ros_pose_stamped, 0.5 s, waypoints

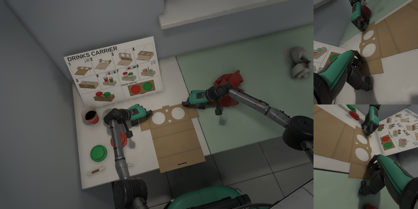R 603 -33 -1, 2 8 -100, 36 93 8, 30, tips 16 15 107, 16 79 108, 6 43 74, -10 40 66, -21 39 60. L 606 237 -2, 3 -7 -100, -32 94 -8, 30, tips 15 -16 107, 16 -78 108, 6 -44 74, -10 -40 66, -22 -39 60. Base. Camera 189 211 1035, 42 -6 -90, -25 -97 -5
right_pose: {position: {x: 0.6026, y: -0.0326, z: -0.0012}, orientation: {x: 0.184, y: 0.982, z: 0.040, w: 0.003}}
right_gripper: {position: 0.0305}
right_thumb: {thumb_x: 0.0160, thumb_y: 0.0155, thumb_z: 0.1070}
right_index: {index_x: 0.0160, index_y: 0.0785, index_z: 0.1075}
right_middle: {middle_x: 0.0062, middle_y: 0.0434, middle_z: 0.0742}
right_ring: {ring_x: -0.0100, ring_y: 0.0401, ring_z: 0.0661}
right_little: {little_x: -0.0215, little_y: 0.0392, little_z: 0.0596}
left_pose: {position: {x: 0.6058, y: 0.2374, z: -0.0016}, orientation: {x: -0.164, y: 0.986, z: -0.038, w: 0.007}}
left_gripper: {position: 0.0300}
left_thumb: {thumb_x: 0.0153, thumb_y: -0.0159, thumb_z: 0.1069}
left_index: {index_x: 0.0161, index_y: -0.0779, index_z: 0.1076}
left_middle: {middle_x: 0.0061, middle_y: -0.0439, middle_z: 0.0743}
left_ring: {ring_x: -0.0096, ring_y: -0.0404, ring_z: 0.0661}
left_little: {little_x: -0.0217, little_y: -0.0391, little_z: 0.0599}
base: {forward: 0.0000, left: 0.0000, turn_left: 0.000}

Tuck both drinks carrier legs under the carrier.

right_pose: {position: {x: 0.6022, y: -0.0243, z: -0.0047}, orientation: {x: 0.180, y: 0.983, z: 0.040, w: 0.003}}
right_gripper: {position: 0.0312}
right_thumb: {thumb_x: 0.0155, thumb_y: 0.0147, thumb_z: 0.1067}
right_index: {index_x: 0.0160, index_y: 0.0786, index_z: 0.1075}
right_middle: {middle_x: 0.0062, middle_y: 0.0433, middle_z: 0.0742}
right_ring: {ring_x: -0.0101, ring_y: 0.0401, ring_z: 0.0661}
right_little: {little_x: -0.0212, little_y: 0.0392, little_z: 0.0597}
left_pose: {position: {x: 0.6049, y: 0.2296, z: -0.0050}, orientation: {x: -0.164, y: 0.986, z: -0.040, w: 0.006}}
left_gripper: {position: 0.0308}
left_thumb: {thumb_x: 0.0163, thumb_y: -0.0158, thumb_z: 0.1069}
left_middle: {middle_x: 0.0061, middle_y: -0.0438, middle_z: 0.0745}
left_ring: {ring_x: -0.0098, ring_y: -0.0397, ring_z: 0.0657}
left_little: {little_x: -0.0205, little_y: -0.0393, little_z: 0.0596}
base: {forward: 0.0004, left: -0.0001, turn_left: 0.000}
